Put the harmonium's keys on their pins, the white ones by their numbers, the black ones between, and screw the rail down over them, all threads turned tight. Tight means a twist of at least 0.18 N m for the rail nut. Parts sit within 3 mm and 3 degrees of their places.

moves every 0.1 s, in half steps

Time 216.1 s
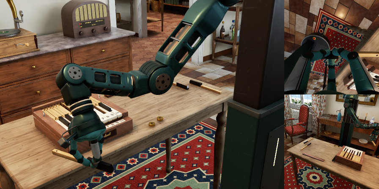C524 R462634436501600504448497585012t500487651i510505651m484509653e508589480

R499502502 B502500438
B502500430
B501500426
R504502491502500501500 B499500424
B498500422
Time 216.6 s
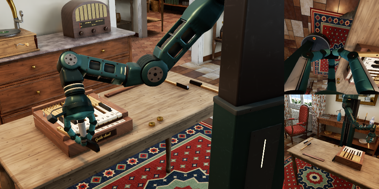C524 R452634464502600504468497595012t500487651i510505651m484509653e508590496

B499500422
B500500425
B500500431
B499500439
B500500449
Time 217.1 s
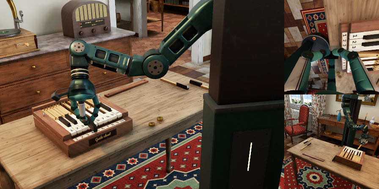C524 R449634497503600504494497600012t500487651i510505651m484509653e512590513

B500500459
B500500472
R497502501 B500500485
R496504498 B503500497
B511500506
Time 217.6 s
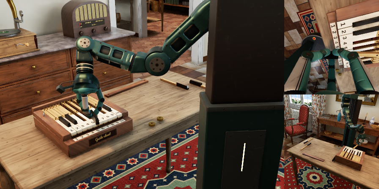C524 R450634510503600503506497600012t500487651i510505651m484509653e514590519

B522500513
B534501518
B545501523
R496504509 B554501527
B560501530
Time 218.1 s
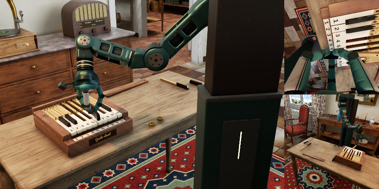C524 R449634520503600504499496600012t500487651i510505651m484509653e511589533

B565502533
B567502535
B567502534
B564502533
B560502531
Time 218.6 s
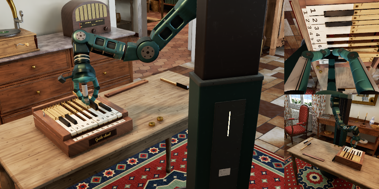C524 R443634540502600504486496599012t500487651i510505651m484509653e503590560

B553501527
B544501521
B534501517
R504500495 B523501512
B511500505
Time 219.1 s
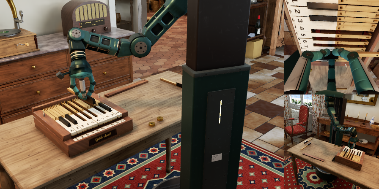C524 R438634551502600504479497598012t500487651i510505651m484509653e497590576

hold
hold
hold
hold
hold
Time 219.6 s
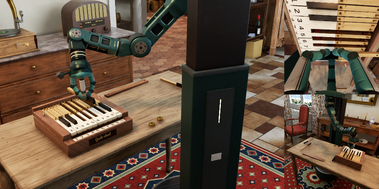C524 R438634551502600504479496598012t500487651i510505651m484509653e497590576

R504514500501500498500
R509526495504500497500
R509530495
R504524497
hold
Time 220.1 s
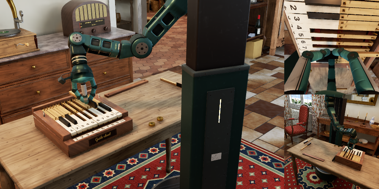C524 R439639551504600506479495598012t500487651i510505651m484509653e498591576

R499506502
hold
hold
R501502498
hold
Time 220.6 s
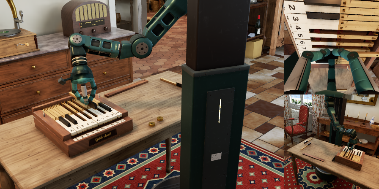C524 R439640551503600506478495598012t500487651i510505651m484509653e498591576

R501502498
R501500498
hold
R501502498
hold
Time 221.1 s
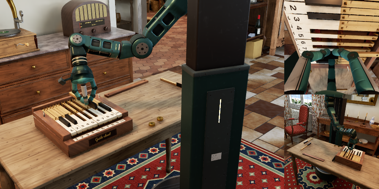C524 R439640550503600506478495598012t500487651i510505651m484509653e498591576

hold
R499506502500502500500
R499512502
R500520500
R500524500
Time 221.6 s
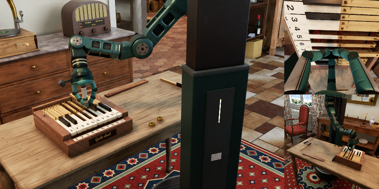C524 R439642551504600506479495598012t500487651i510505651m484509653e498591576

R500520500
R500512500
R500510500
R500510500
R500514500
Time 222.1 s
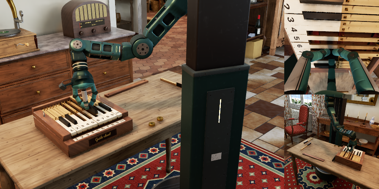C524 R439645551504600506479495598012t500487651i509505651m484509653e498591576

R500516500
R500518500
R500518500
R500512500
hold
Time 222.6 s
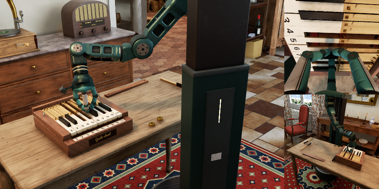C524 R439649551504600506479495598012t500487651i509505651m484509653e498591576

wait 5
R499502502
hold
hold
hold
Rt500501500i498499499m506496497
Rt500496501i503502500m502499498
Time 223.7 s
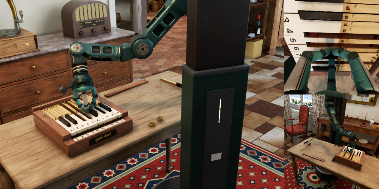C524 R439649551504600506479495598012t500487651i510505651m484509653e498591576

Rt500492501i509505501m498501499
Rt500490501i510506501m496502499
Ri509505501m496502500
Ri504503500
hold
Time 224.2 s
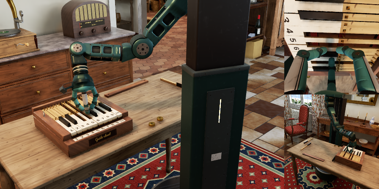C524 R439649551504600506479495598030t500476652i520512652m480512652e498591576

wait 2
R500500500
hold
R500498500
R500494500
R500486500
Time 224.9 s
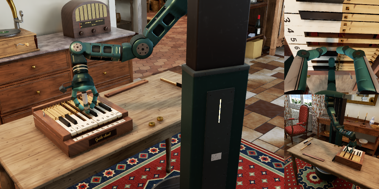C524 R439648551503600506479495598030t500476652i520512652m480512652e498591576

R501474507499502502500
R501460521496504503500
R503460548495510502500
R504470584494516504500
R505484609493520505500
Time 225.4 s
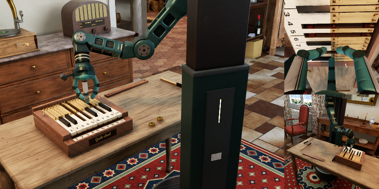C524 R440639560501600502486498599030t500476652i520512652m480512652e501594582

R505490622497520507500
R508498622494514513500
R511506619488508521500
R514514609481500531500
R516524595473490538500
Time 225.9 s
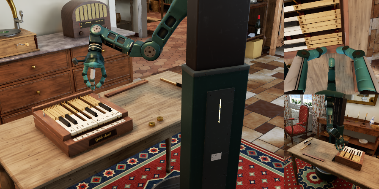C524 R442638591485599492496508600030t500476652i520512652m480512652e512601597

R516536577469482541500
R514548558468478538500
R508558535478482527500
R502570514491492514500
R498568504498498504500
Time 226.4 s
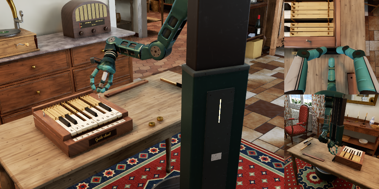C524 R445649604462587468478526594030t500476652i520512652m480512652e520603606

R498554499
R498534499
hold
R500506500t500500501
hold
hold
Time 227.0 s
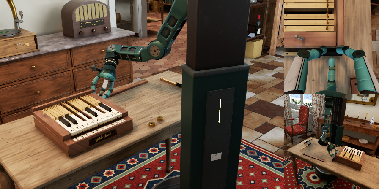C524 R445659604462586467478525594030t500477652i520512652m480512652e519602606

R498518499502500501500
R497534501
R497540501
R497536501t500499500
R498528499
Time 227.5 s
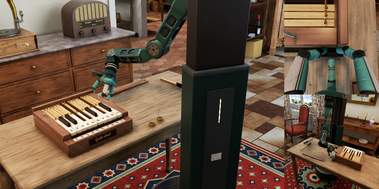C524 R445665604461587468477525594030t500477653i520512652m480512652e517601607

R498520499
Rt500498500i500500501
hold
R498504499
hold
Rt500501501i498499500m502499500
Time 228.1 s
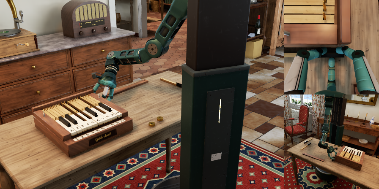C524 R444668604461587468478525594029t500477652i519511653m480512652e516601608

Rt500504501i496497500m504498500
hold
Rt500505500i495497500m504498500
Rt500506500i495497500m504497500
Rt500506500i495497500m500500499
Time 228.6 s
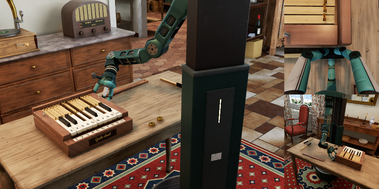C524 R444668604461587468477525594017t500484653i514508653m483510653e516601608

Rt500506500i495497500
Rt500500499i494497499m500500499
Ri494497499
Ri494497499m501500500
Rt500499500i495497499
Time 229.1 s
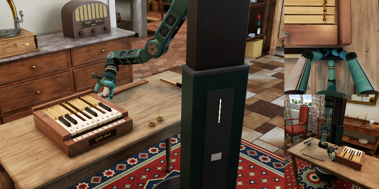C524 R444668604461587468477525594014t500485652i508505653m481511653e516601608

Rt500503499i496498497m504497498
Rt500506498i493496495m509495496
Rt500507497i492495494m510494495
hold
hold
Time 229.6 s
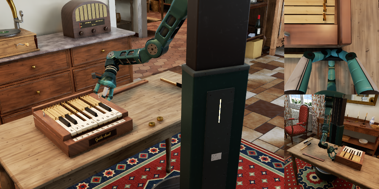C524 R444668604461587468478525594008t500490650i506503651m482510652e516601608

R500502500
R500498500
R500492500
R500480500
R500470500
R500462500
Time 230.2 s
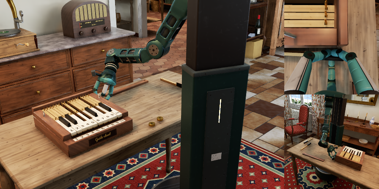C524 R444665604461587468478525594008t500491650i506503651m482510652e518602607

R500460500
R500466500
R500476500
R500488500
hold
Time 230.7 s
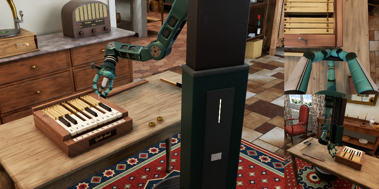C524 R444656604461587468478524594008t500491650i506503651m482510652e520603606

hold
hold
R499478502
R499452502
R499432506503506499500
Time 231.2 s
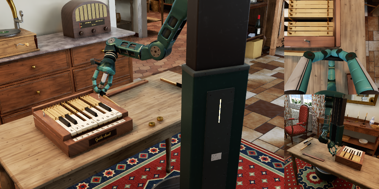C524 R444649604461587469478524594008t500491650i506503651m482510652e520603606

R502424514506512496500
R504424538513522500500
R507428559522528506500
R506436570531524513500
R503446568542512518500
